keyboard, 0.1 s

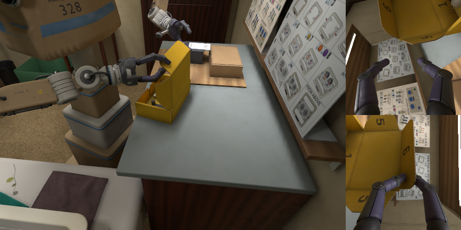R -21 321 588, 93 2 36, 3 -100 -2, 0, tips 0 -1 143, 0 13 148. L 67 329 821, 51 8 -86, 9 98 15, 64, tips 0 40 146, 0 -40 147. Base. Camera 535, 0 67 74, 100 -1 0

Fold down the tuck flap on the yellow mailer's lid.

R> f3 k1 l4 index 0 -1 -1 L> x1
